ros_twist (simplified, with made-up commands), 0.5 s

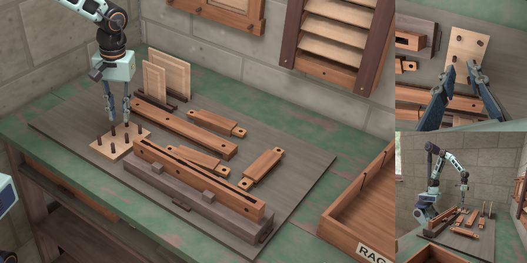R 411 -214 128, 0 1 -100, -18 98 1, 26. Base. Camera -476 -742 878, 74 25 -62, 33 -94 2

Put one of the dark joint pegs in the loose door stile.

twist: {linear: {x: -0.002, y: -0.030, z: -0.045}, angular: {x: 0.01, y: 0.00, z: 0.06}}
gripper: {position: 0.026}
cmd_vel: {linear: {x: 0.000, y: 0.000}, angular: {z: 0.000}}
